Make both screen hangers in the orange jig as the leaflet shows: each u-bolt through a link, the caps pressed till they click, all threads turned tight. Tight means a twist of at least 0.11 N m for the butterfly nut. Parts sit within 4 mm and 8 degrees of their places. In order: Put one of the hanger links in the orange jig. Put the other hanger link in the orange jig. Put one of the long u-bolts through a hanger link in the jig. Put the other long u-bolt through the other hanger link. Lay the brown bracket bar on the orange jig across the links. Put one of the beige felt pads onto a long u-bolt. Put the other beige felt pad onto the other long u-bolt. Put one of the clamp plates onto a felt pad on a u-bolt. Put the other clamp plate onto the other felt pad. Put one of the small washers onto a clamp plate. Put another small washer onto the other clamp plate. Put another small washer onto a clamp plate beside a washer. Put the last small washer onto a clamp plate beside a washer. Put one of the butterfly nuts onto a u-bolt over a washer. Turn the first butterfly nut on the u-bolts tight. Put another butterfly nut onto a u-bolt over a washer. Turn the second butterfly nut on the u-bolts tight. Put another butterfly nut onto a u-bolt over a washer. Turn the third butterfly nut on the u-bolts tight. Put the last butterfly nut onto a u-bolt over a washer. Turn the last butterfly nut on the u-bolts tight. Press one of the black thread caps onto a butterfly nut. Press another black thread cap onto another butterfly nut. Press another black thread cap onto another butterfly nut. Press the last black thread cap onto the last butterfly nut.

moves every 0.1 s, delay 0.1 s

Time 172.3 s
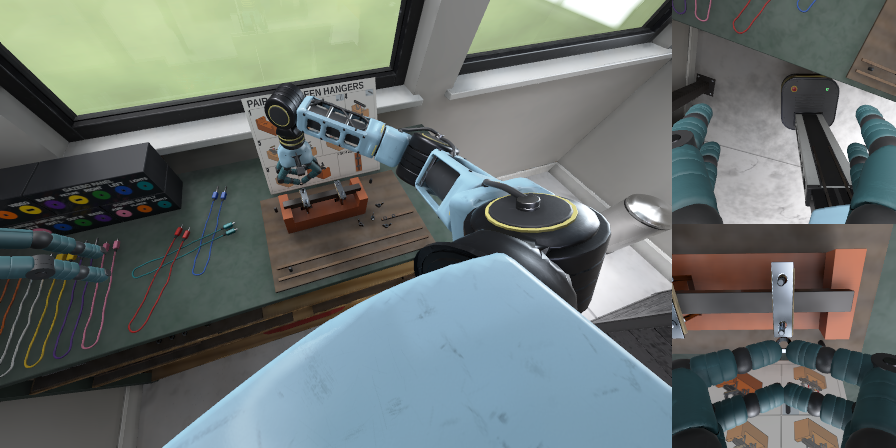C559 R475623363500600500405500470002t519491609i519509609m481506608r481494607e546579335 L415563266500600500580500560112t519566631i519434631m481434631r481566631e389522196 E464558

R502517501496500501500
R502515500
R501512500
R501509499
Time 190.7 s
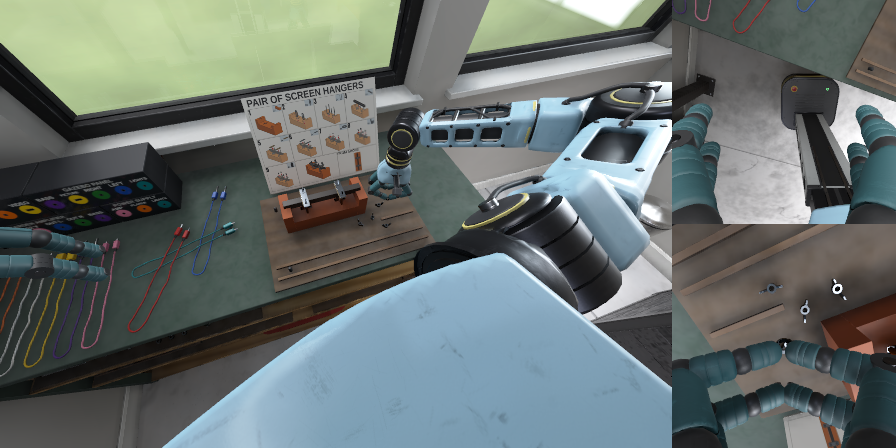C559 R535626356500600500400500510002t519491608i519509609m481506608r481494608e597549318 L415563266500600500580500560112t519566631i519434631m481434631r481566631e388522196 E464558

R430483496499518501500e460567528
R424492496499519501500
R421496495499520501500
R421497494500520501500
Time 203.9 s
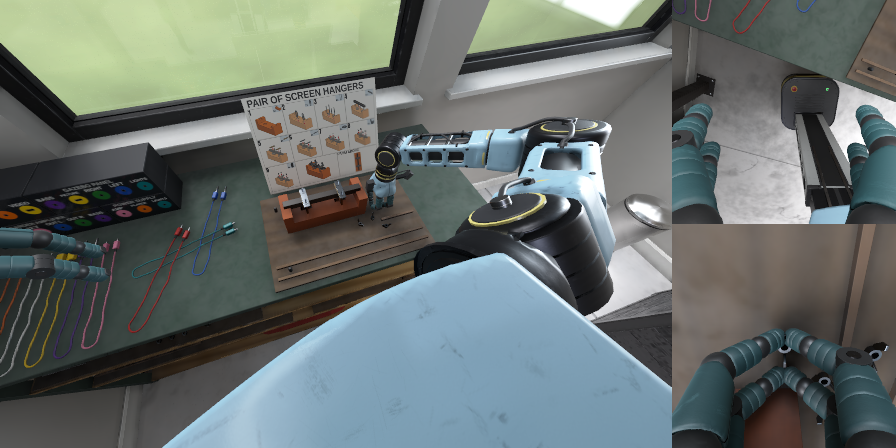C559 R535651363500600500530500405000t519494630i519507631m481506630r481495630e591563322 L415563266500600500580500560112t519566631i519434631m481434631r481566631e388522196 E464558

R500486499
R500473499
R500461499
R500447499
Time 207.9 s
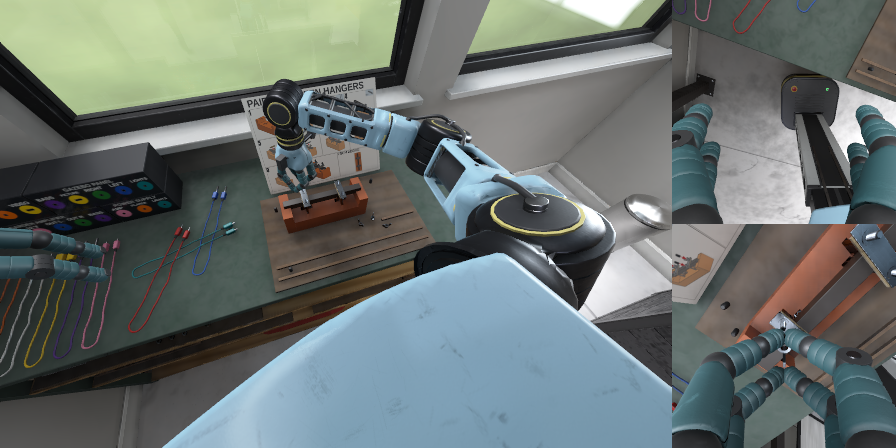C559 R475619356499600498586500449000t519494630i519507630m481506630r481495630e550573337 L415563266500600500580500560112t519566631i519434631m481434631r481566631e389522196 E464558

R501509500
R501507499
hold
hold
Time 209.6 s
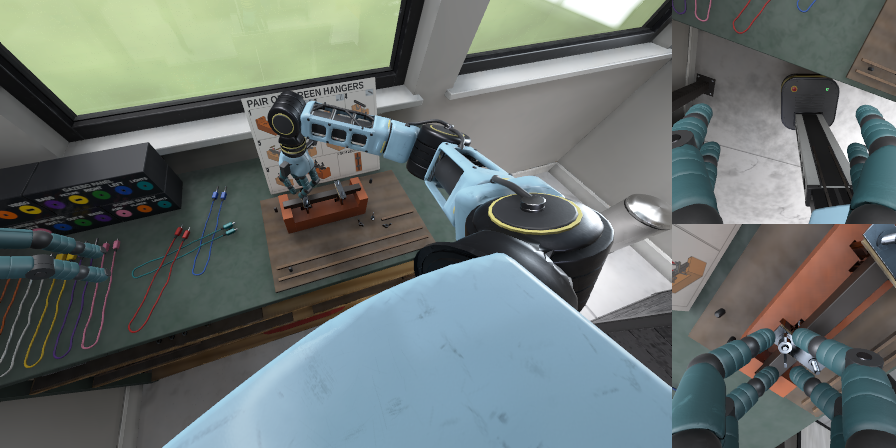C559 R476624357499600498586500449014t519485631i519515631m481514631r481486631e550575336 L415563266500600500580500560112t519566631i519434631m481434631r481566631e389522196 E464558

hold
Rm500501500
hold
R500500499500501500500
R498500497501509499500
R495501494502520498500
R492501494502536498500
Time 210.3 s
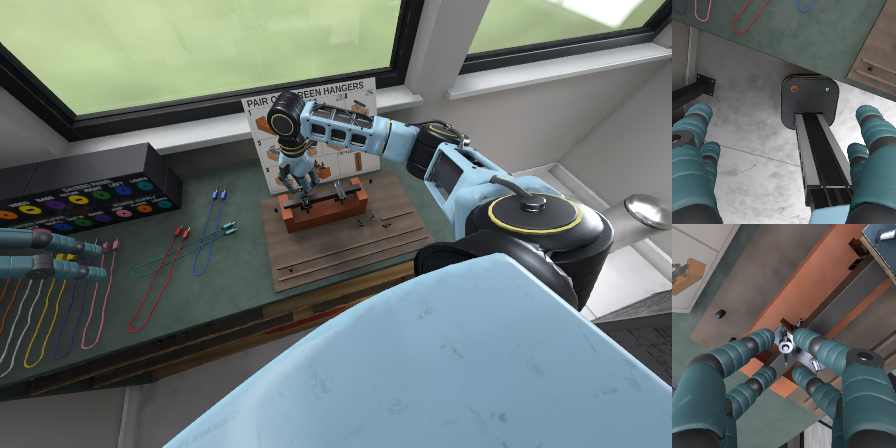C559 R475624356499600498584500446014t519485631i519515631m481515631r481485631e549575336 L415563266500600500580500560112t519566631i519434631m481434631r481566631e389522196 E464558

R491501496502550499500
R492500501501563500500
R494500506501571500500
R498500509500576500500e491505498
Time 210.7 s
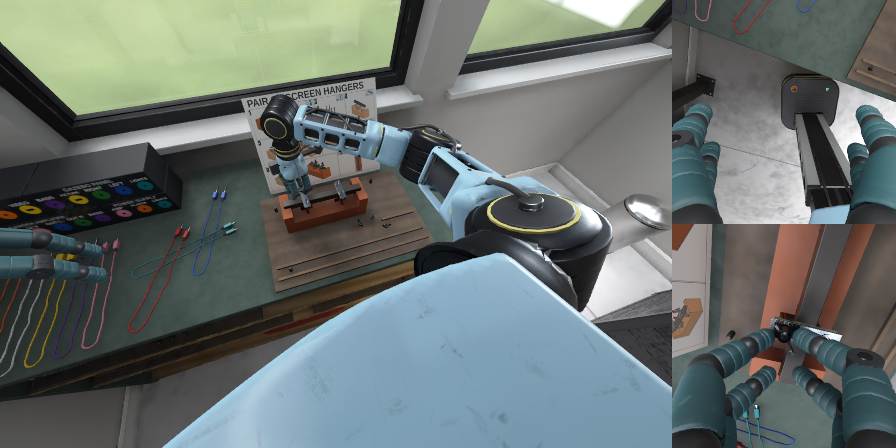C559 R473624356500600500536500407014t519485631i519515631m481515631r481485631e546578335 L415563266500600500580500559112t519566631i519434631m481434631r481566631e389522196 E464558

R500500511500578500500
R503499511500579500500
R505499511500579500500
R508499509501579500500
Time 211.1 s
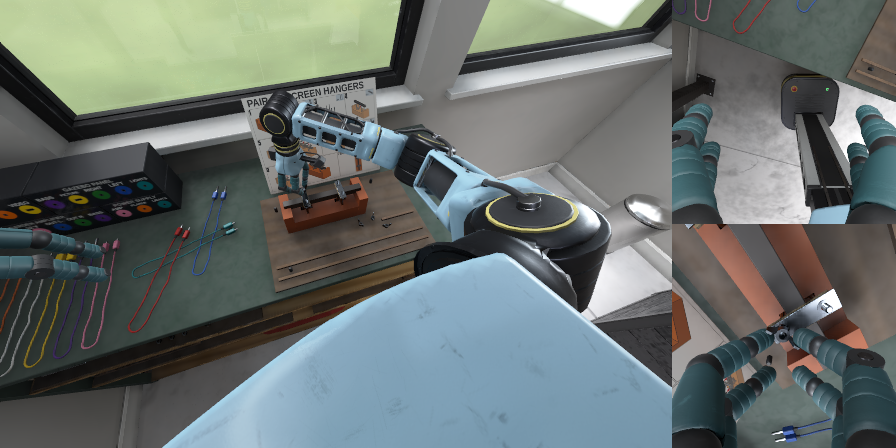C559 R473624360500600500455500411015t519485631i519515631m481515631r481485631e544579334 L415563266500600500580500560112t519566631i519434631m481434631r481566631e389522196 E464558

R510500508501579500500
R512499506501579500500
R513500503500579500500
R513499501500579500500
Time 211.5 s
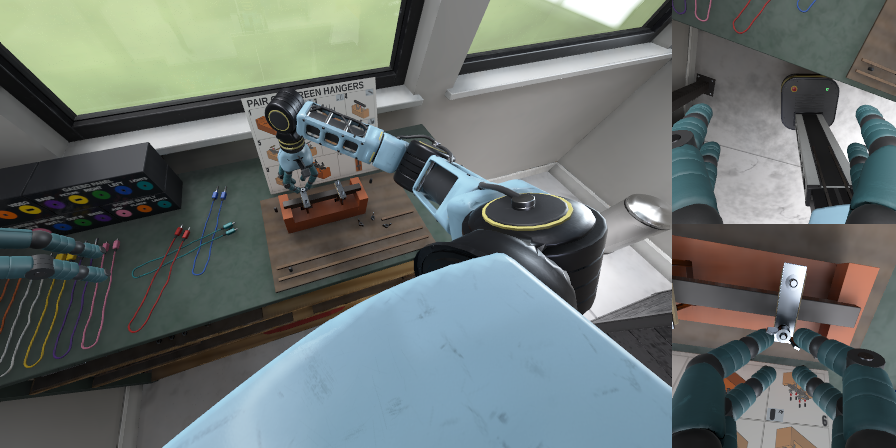C559 R475624362500600500407500464015t519485631i519516631m481515631r481485631e545582333 L415563266500600500580500559112t519566631i519434631m481434631r481566631e389522196 E464558

R513499498500579500500i500499500
R513499496500579500500e508508495
R512500493500580500500e510504498
R510500491500580500500e512499500
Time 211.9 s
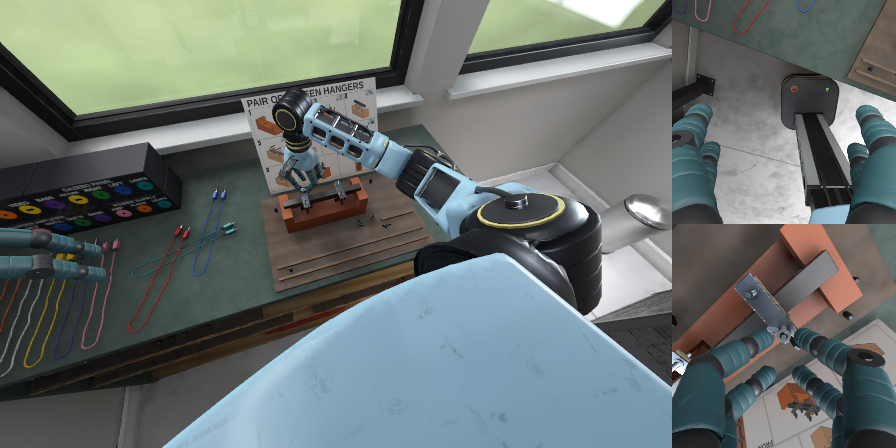C559 R479624361500600500417500555015t519485631i519516631m481515631r481485631e548586331 L415563266500600500580500560112t519566631i519434631m481434631r481566631e389522196 E464558

R508500490500576500500e510499500
R506498492500556500500i500498500e507496502
R503496495500529500500t500501500e504494503
R500494501500491500500e500490506
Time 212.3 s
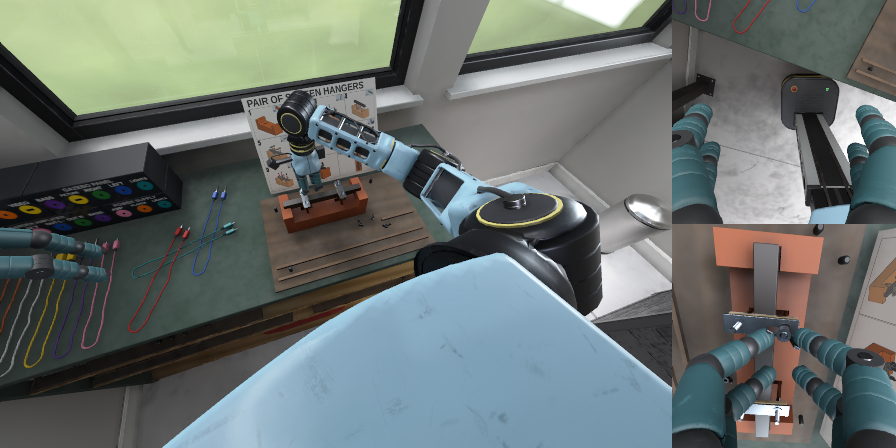C559 R481624359500600500468500595015t519485631i519515631m481515631r481485631e551585331 L415563266500600500580500560112t519566631i519434631m481434631r481566631e389522196 E464558

R497493505500459500500e497486508
R494492507500437500500
R492492508500426500500i500500499
R491492506500423500500i500501500
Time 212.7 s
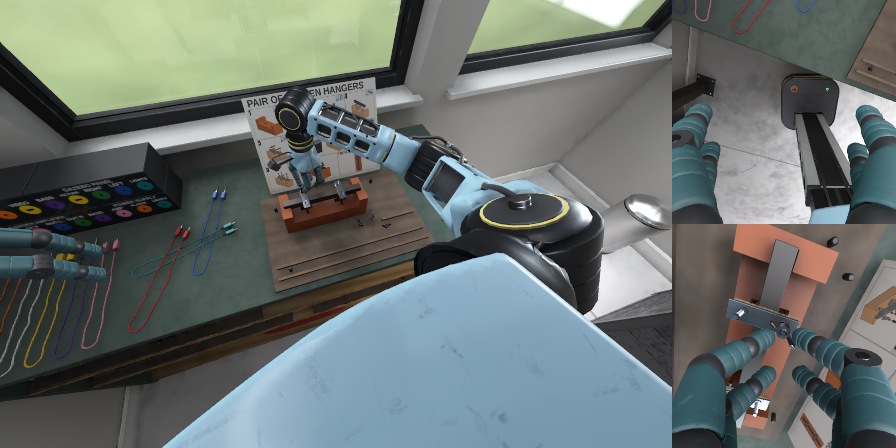C559 R480622361500600500433500574013t518485631i519514631m481515631r481485631e550582333 L415563266500600500580500559112t519566631i519434631m481434631r481566631e389522196 E464558

R489493504500422500500
R488495501500421500500t500499500
R488497499500421500500
R489498496500421500500
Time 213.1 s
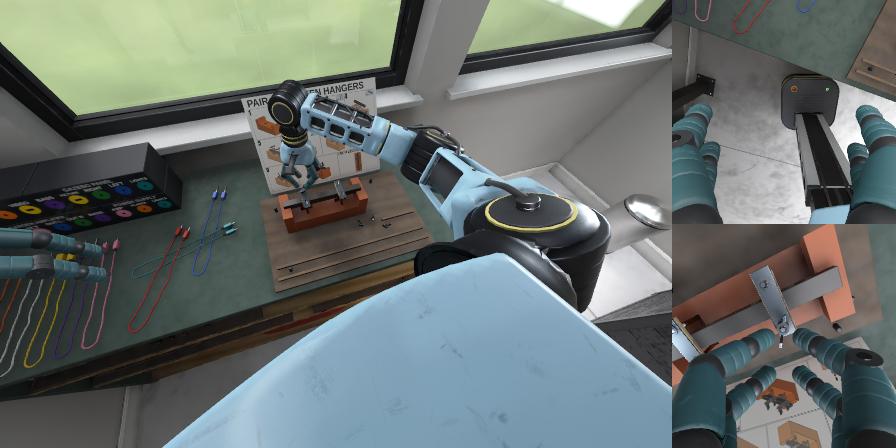C559 R476621362500600500401500489014t518485631i519515631m481515631r481485631e547577335 L415563266500600500580500559112t519566631i519434631m481434631r481566631e389522196 E464558

R490499495500422500500
R491499492500422500500
R493499490500421500500
R495499488500421500500
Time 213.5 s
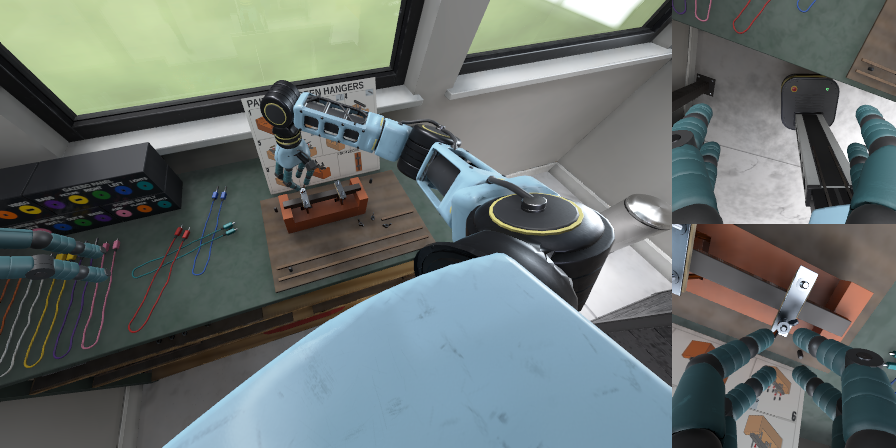C559 R473621360500600500442500419014t518484631i519515631m481515631r481485631e545575336 L415563266500600500580500559112t519566631i519434631m481434631r481566631e389522196 E464558

R497499487500421500500
R500501487500421500500
R503502487500422500500
R505508488500422500500e508494502
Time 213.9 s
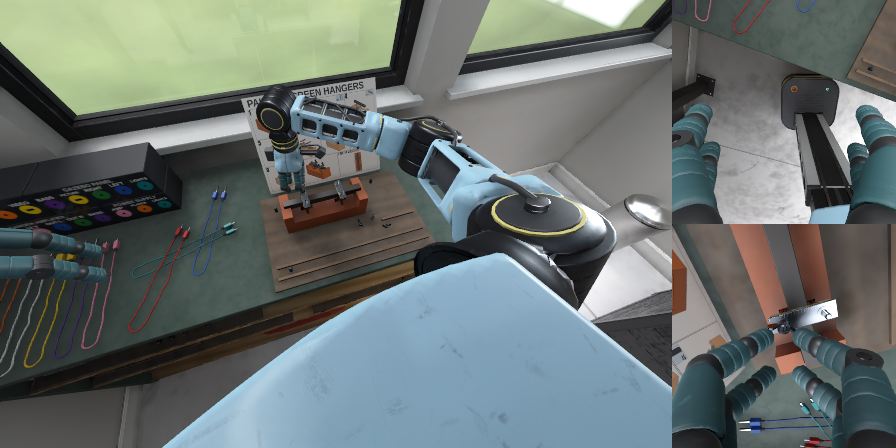C559 R472621357500600500522500402014t518484631i519515631m481515631r481485631e546573337 L415563266500600500580500560112t519566631i519434631m481434631r481566631e389522196 E464558

R507513489500425500500
R506512492500445500500
R504508495499467500500
hold
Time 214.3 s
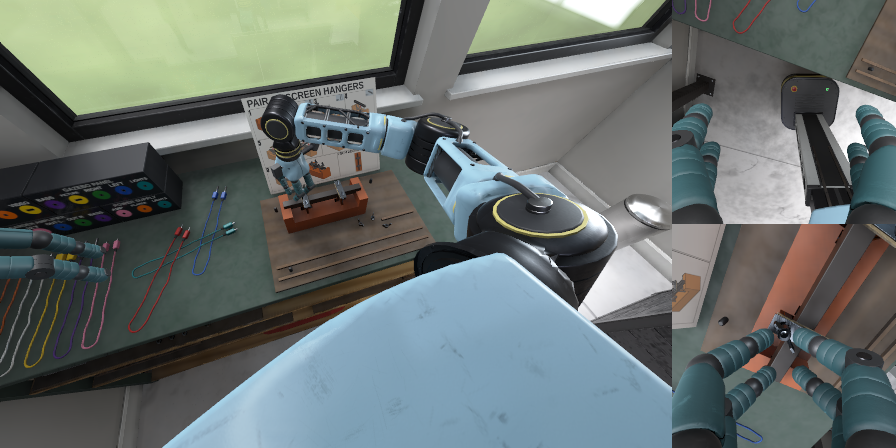C559 R474624354500600500577500436014t518484631i519515631m481515631r481485631e549572337 L415563266500600500580500560112t519566631i519434631m481434631r481566631e389522196 E464558

hold
hold
hold
R499499502501524500500
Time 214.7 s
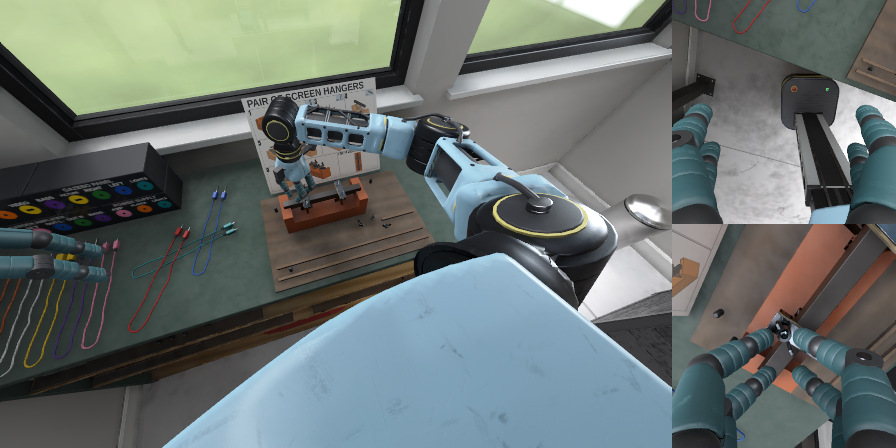C559 R474625354500600500580500440014t518484631i519515631m481515631r481485631e549572337 L415563266500600500580500560112t519566631i519434631m481434631r481566631e389522196 E464558

R496499505501547500500
R495499508500567500500
R496499510500574500500
R498499512500577500500
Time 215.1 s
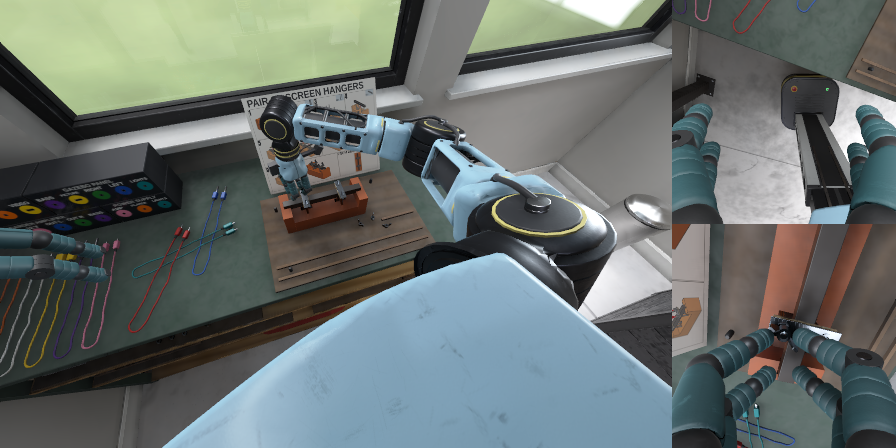C559 R473625355500600500544500410014t518484631i519515631m481515631r481485631e547573337 L415563266500600500580500560112t519566631i519434631m481434631r481566631e389522196 E464558

R500499512501578500500
R503500511501579500500t500501500
R506500511501579500500e500505498
R508500509500579500500e502504498
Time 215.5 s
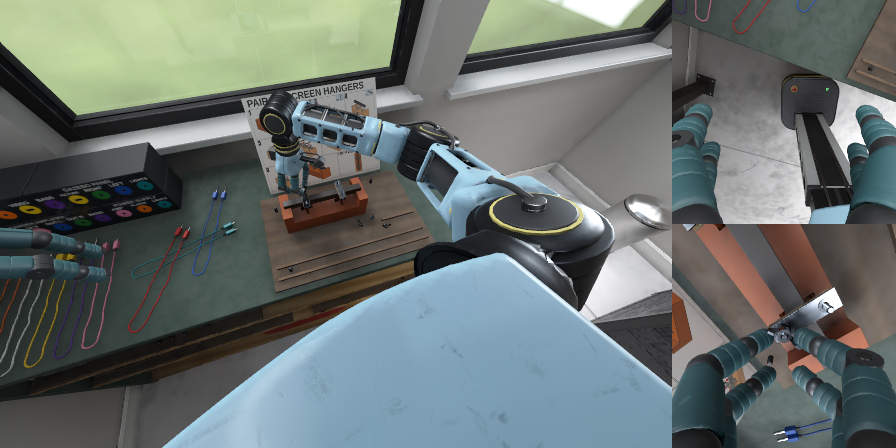C559 R473624360500600500454500411015t518484631i519516631m481515631r481485631e545576336 L415563266500600500580500559112t519566631i519434631m481434631r481566631e389522196 E464558

R510499508500579500500
R511499505500579500500i500499499
R512499503500578500500
R513500501501578500500
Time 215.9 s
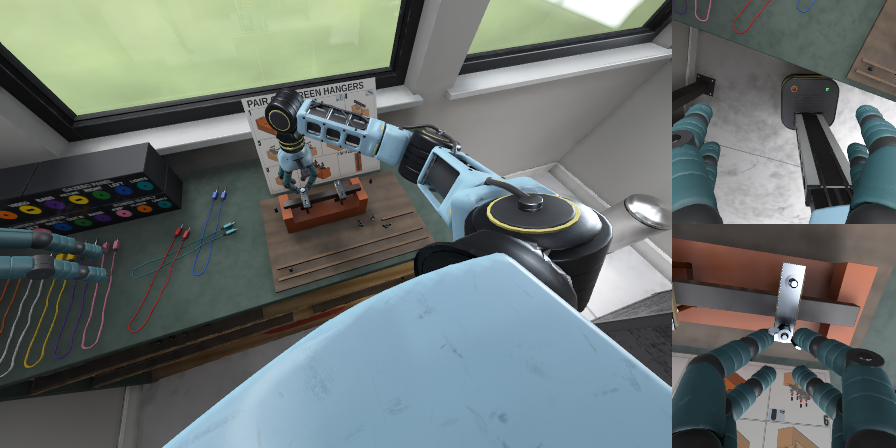C559 R476625362500600500403500476015t518485631i519516631m481515631r481485631e547578335 L415563266500600500580500560112t519566631i519434631m481434631r481566631e389522196 E464558

R513500498501579500500
R513500496501579500500
R512500493500579500500i500499500
R510499491500579500500t501501499
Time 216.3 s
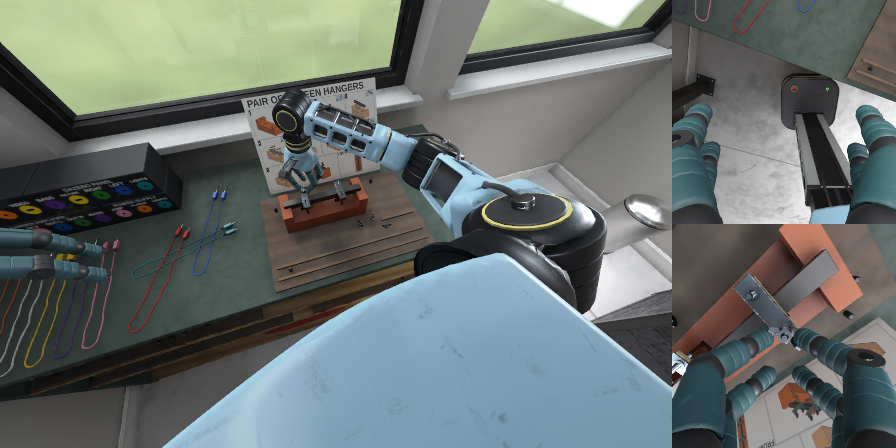C559 R479625361500600500417500556015t518485631i519515631m481515631r481485631e549582333 L415563266500600500580500560112t519566631i519434631m481434631r481566631e389522196 E464558

R508499490500575500500e505511494
R506498492500555500500i500498500
R503497495500528500500t500501500
R500495501500489500500
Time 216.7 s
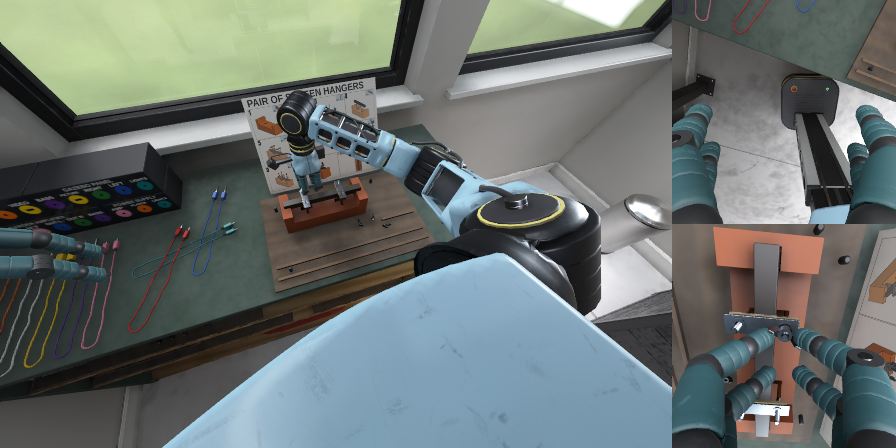C559 R481624359500600500468500595014t519485631i519515631m481515631r481485631e551584332 L415563266500600500580500560112t519566631i519434631m481434631r481566631e389522196 E464558

R497493505500456500500
R494491508500433500500
R492491508500422500500i500500499
R490492506500418500500t500499500i500501500
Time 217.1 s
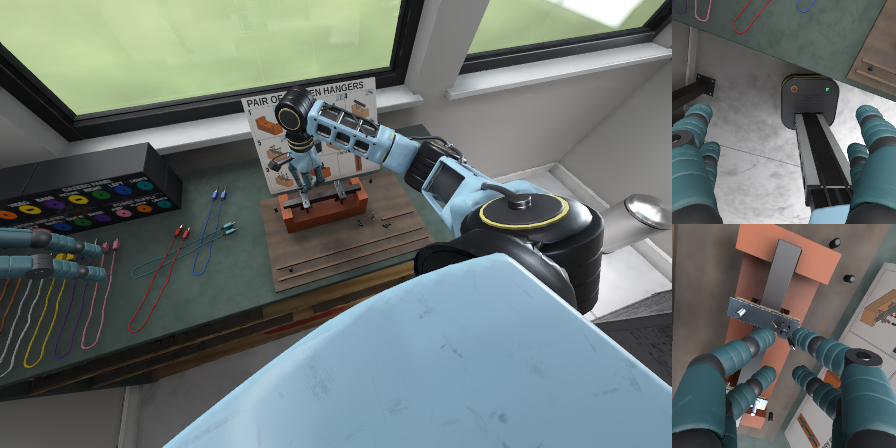C559 R480622361500600500423500564012t519486631i519514631m481515631r481485631e550581334 L415563266500600500580500560112t519566631i519434631m481434631r481566631e389522196 E464558

R488493504500417500500
R487495501500417500500
R488497498500417500500
R489499495500417500500
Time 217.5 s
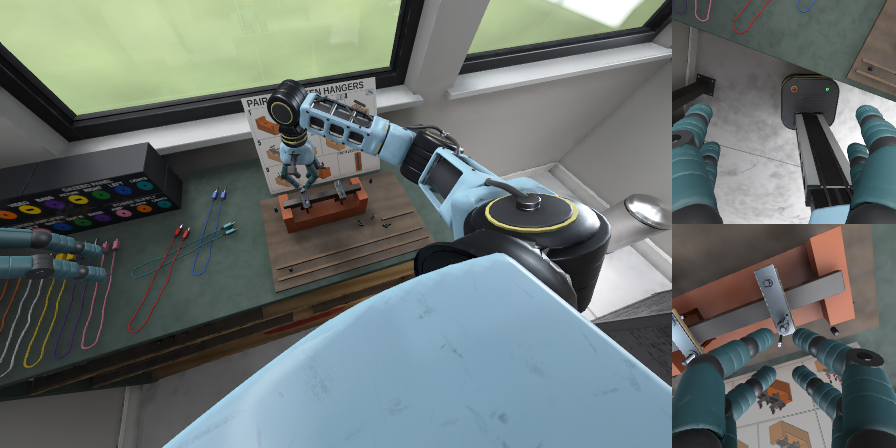C559 R476620362500600500402500480014t519485631i519515631m481515631r481485631e547577335 L415563266500600500580500559112t519566631i519434631m481434631r481566631e389522196 E464558

R490499493500416500500
R491499490500416500500
R493499488500416500500
R496500487500416500500
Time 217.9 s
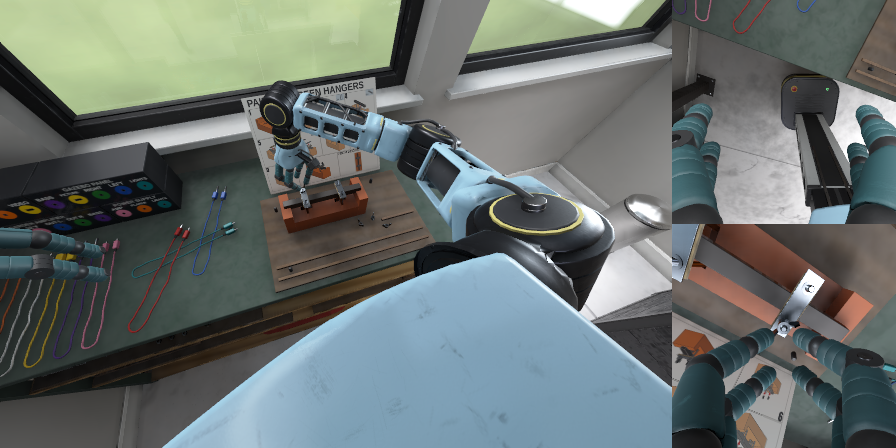C559 R473620360500600500454500411014t519485631i519515631m481515631r481485631e545575336 L415563266500600500580500559112t519566631i519434631m481434631r481566631e389522196 E464558

R499502486500417500500e503491503
R503508486500417500500
R505513487500421500500
R505512491499441500500
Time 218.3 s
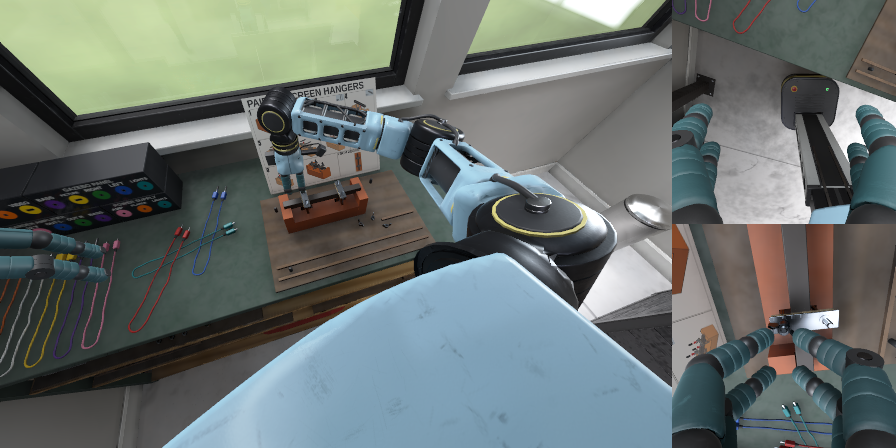C559 R473623356500600500540500408014t519485631i519515631m481515631r481485631e547573337 L415563266500600500580500560112t519566631i519434631m481434631r481566631e389522196 E464558

R503508494500465500500
hold
R501501498500495500500
R501500499
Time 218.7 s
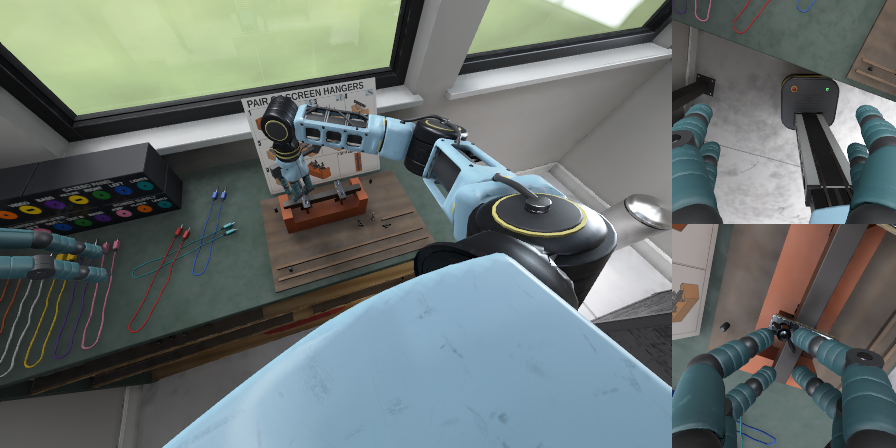C559 R473625354500600500565500424014t519485631i519515631m481515631r481485631e548573337 L415563266500600500580500560112t519566631i519434631m481434631r481566631e389522196 E464558

hold
hold
R499499503500525500500
R497499507500550500500
R497499510500571500500
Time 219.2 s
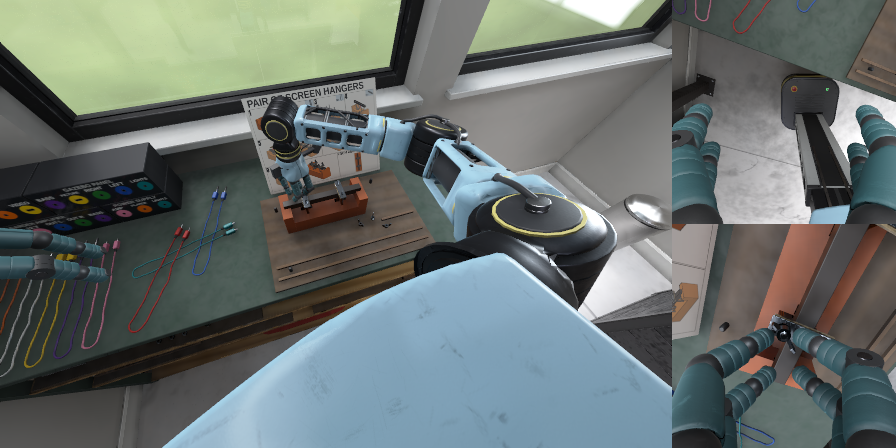C559 R473625355500600500562500422014t519485631i519515631m481515631r481485631e548573337 L415563266500600500580500560112t519566631i519434631m481434631r481566631e389522196 E464558

R498499512500579500500
R501500512500582500500
R504500512501583500500
R507500511501584500500e500505498
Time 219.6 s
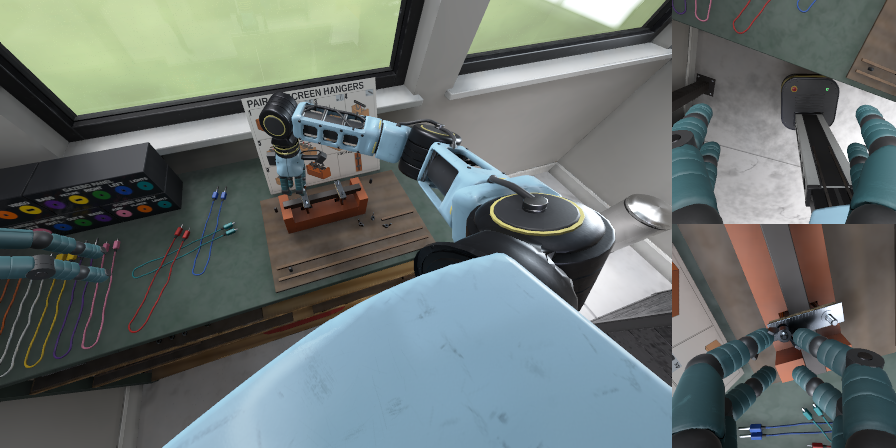C559 R472625359500600500478500402015t519484631i519515631m481515631r481485631e545576336 L415563266500600500580500559112t519566631i519434631m481434631r481566631e389522196 E464558

R509500509501584500500t500501500
R511499507500584500500
R513499505500583500500
R514500502500583500500
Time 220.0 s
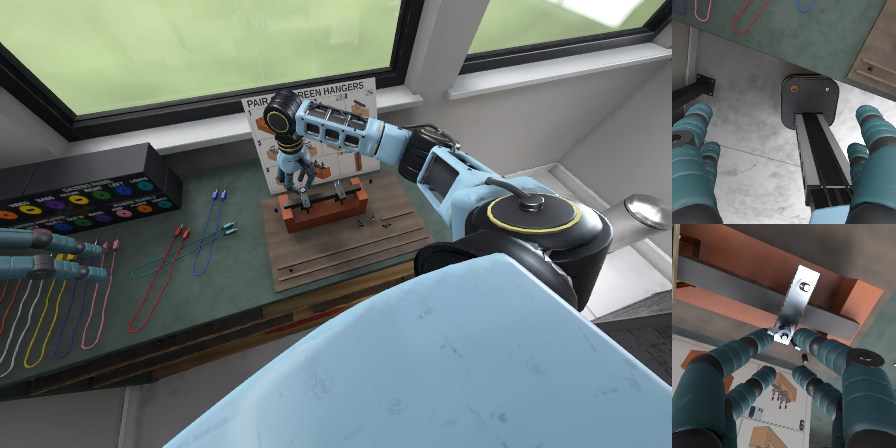C559 R475625362500600500410500456015t519485631i519516631m481515631r481485631e547578335 L415563266500600500580500560112t519566631i519434631m481434631r481566631e389522196 E464558

R514499499500583500500i500499500
R513499496500584500500t499501500
R513500493500584500500
R511500491500584500500
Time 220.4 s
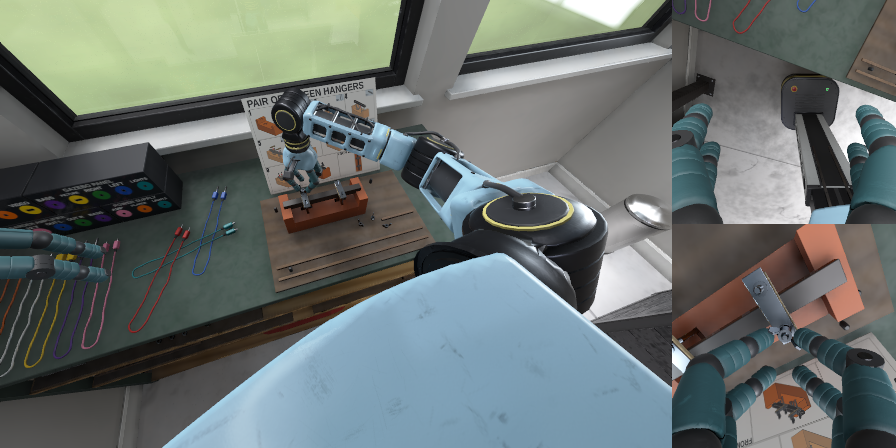C559 R478625362500600500405500532015t519485631i519516631m481515631r481485631e549581334 L415563266500600500580500560112t519566631i519434631m481434631r481566631e389522196 E464558

R509500490500580500500t500501500e506512493
R506498492500559500500
R503497495500531500500t501501500i500498499
R500495501500490500500
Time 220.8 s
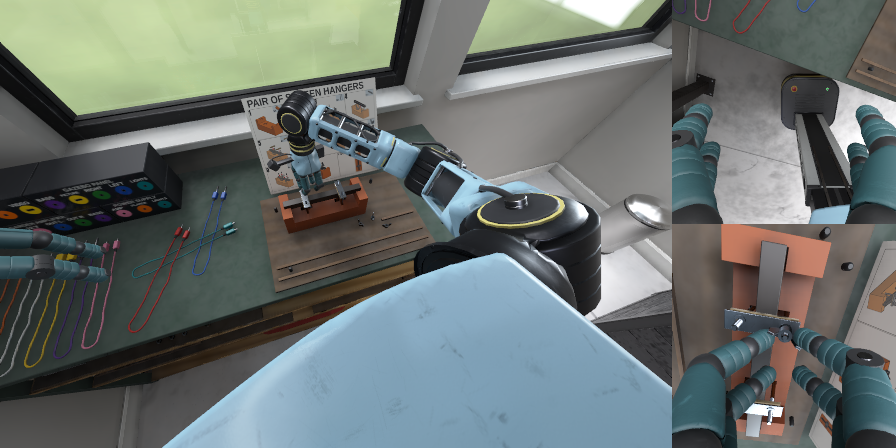C559 R481624359500600500465500594015t518485631i519516631m481515631r481485631e551585331 L415563266500600500580500560112t519566631i519434631m481434631r481566631e389522196 E464558

R497493505500456500500
R494492508500433500500
R491492508500422500500i500499500
R489492506500418500500t500499499i500501500
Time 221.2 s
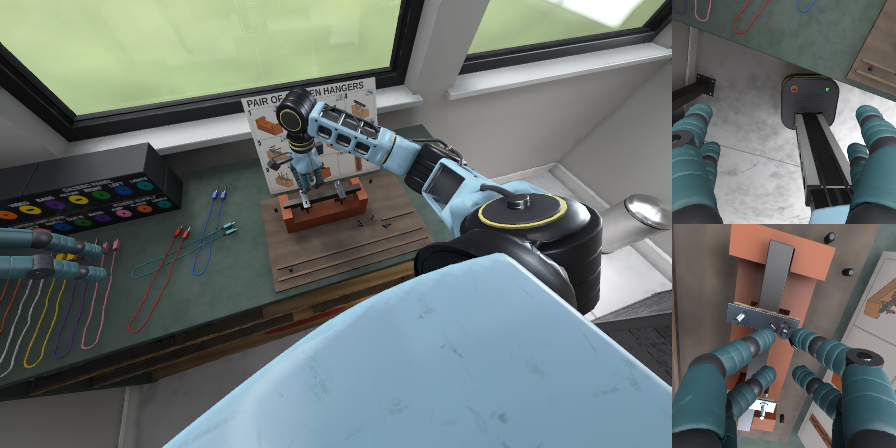C559 R480623360500600500438500579013t519486631i519514631m481515631r481485631e550582333 L415563266500600500580500560112t519566631i519434631m481434631r481566631e389522196 E464558

R488493504500417500500
R488495501500417500500t500499500
R488497498500417500500
R489498495500416500500
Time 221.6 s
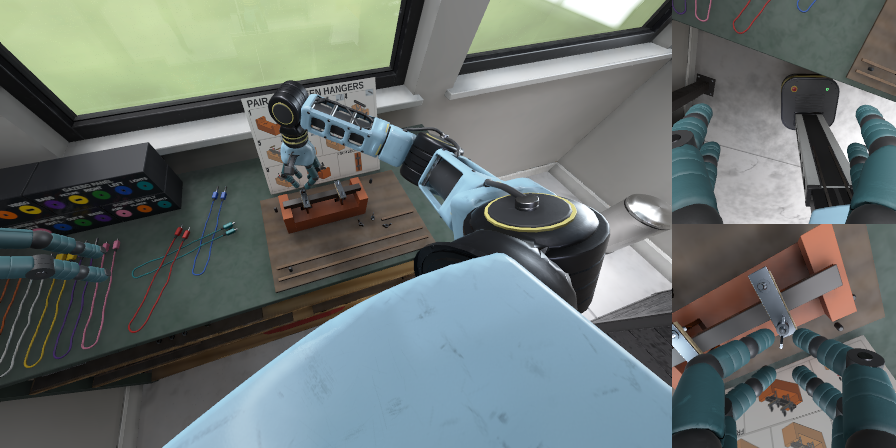C559 R476621362500600500400500492014t519485631i519515631m481515631r481485631e547577335 L415563266500600500580500559112t519566631i519434631m481434631r481566631e389522196 E464558

R490499492500416501500
R492499490500416501500
R494500488500416501500
R497500487500416500500
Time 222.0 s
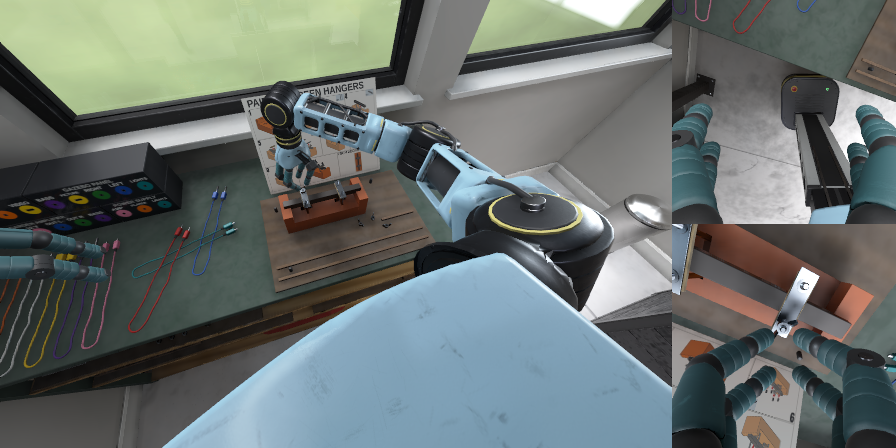C559 R473621360500600500444500417014t519485631i519515631m481515631r481485631e545575336 L415563266500600500580500559112t519566631i519434631m481434631r481566631e389522196 E464558

R499502486500417500500e503490504
R502508486500417500500e505493503
R504513487500421500500
R504512491500441500500
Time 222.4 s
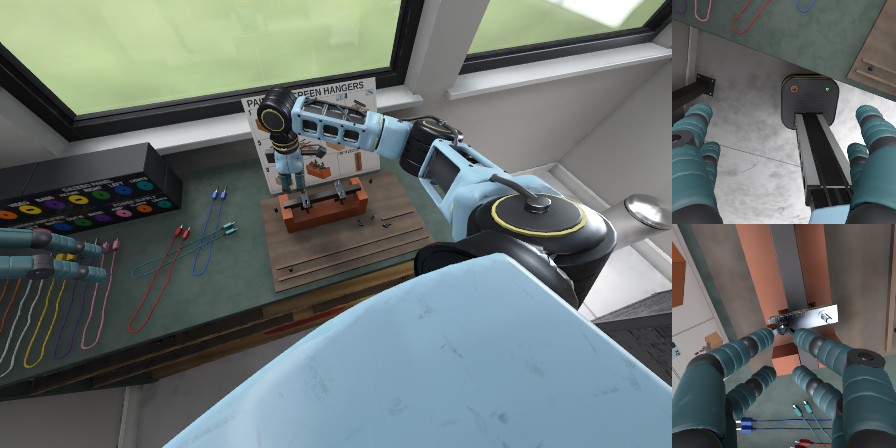C559 R472622356500600500530500404014t519485631i519515631m481515631r481485631e547573337 L415563266500600500580500560112t519566631i519434631m481434631r481566631e389522196 E464558

R503508495500465500500
hold
hold
hold
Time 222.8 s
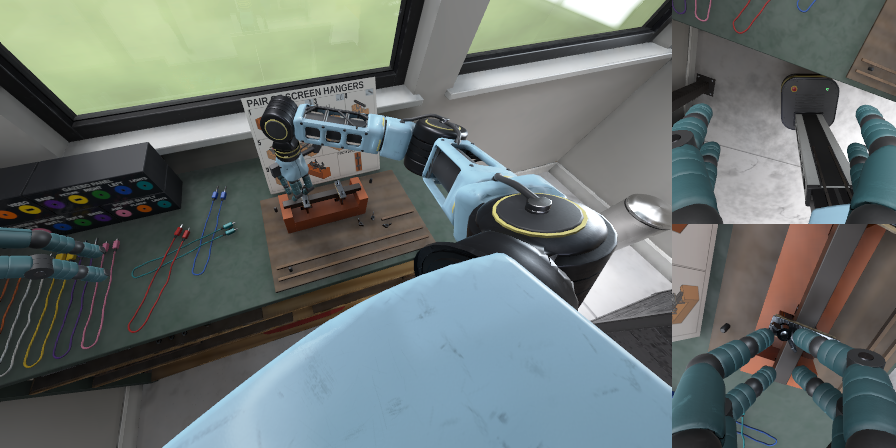C559 R473624355500600500565500424014t519485631i519515631m481515631r481485631e548572337 L415563266500600500580500560112t519566631i519434631m481434631r481566631e389522196 E464558

R501499499
R501499499500504500500
R499499502500525500500
R497499506500549500500
